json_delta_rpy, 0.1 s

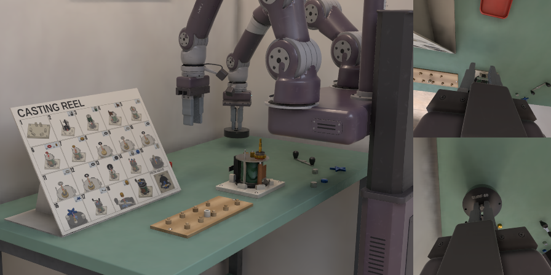R 521 -306 923, 0 0 -100, -90 -44 0, 11. L 394 131 1023, 0 0 -100, -1 -100 0, 32. Base. Camera -625 1550 1348, 55 -81 -21, -82 -57 1

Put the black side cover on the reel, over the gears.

{"right": {"position": {"x": -15.0, "y": -10.5, "z": 13.0}, "rotation": {"roll": 0.0, "pitch": -0.2, "yaw": 0.0}, "grip": 0.08}}
